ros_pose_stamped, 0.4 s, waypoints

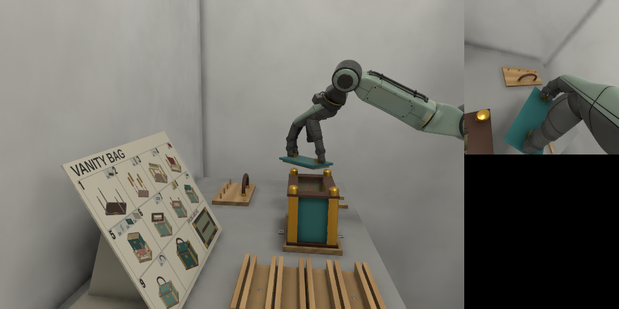R 592 -88 175, 0 -2 -100, 68 -73 1, 102, tips 19 -6 149, 32 114 150, 6 117 150, -14 51 67. Base. Camera 616 1001 373, 18 -97 -18, -98 -19 -1
pose: {position: {x: 0.5923, y: -0.0879, z: 0.1748}, orientation: {x: 0.930, y: 0.368, z: -0.004, w: 0.007}}
gripper: {position: 0.1024}
thumb: {thumb_x: 0.0194, thumb_y: -0.0060, thumb_z: 0.1494}
index: {index_x: 0.0323, index_y: 0.1143, index_z: 0.1501}
middle: {middle_x: 0.0063, middle_y: 0.1168, middle_z: 0.1500}
ring: {ring_x: -0.0136, ring_y: 0.0511, ring_z: 0.0672}
base: {forward: 0.0000, left: 0.0000, turn_left: 0.000}

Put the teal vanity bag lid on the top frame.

pose: {position: {x: 0.5657, y: -0.0508, z: 0.2061}, orientation: {x: 0.824, y: 0.566, z: -0.002, w: -0.001}}
gripper: {position: 0.0874}
thumb: {thumb_x: 0.0195, thumb_y: 0.0067, thumb_z: 0.1517}
index: {index_x: 0.0301, index_y: 0.1081, index_z: 0.1509}
middle: {middle_x: 0.0085, middle_y: 0.1099, middle_z: 0.1504}
ring: {ring_x: -0.0135, ring_y: 0.0512, ring_z: 0.0671}
base: {forward: 0.0001, left: 0.0000, turn_left: 0.000}
